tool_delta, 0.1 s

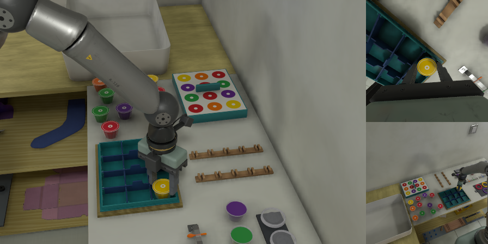R -42 800 807, 0 100 -1, 82 0 -58, 51. Camera 843, 1 60 80, 100 -1 0

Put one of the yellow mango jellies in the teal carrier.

R500500500500500500505
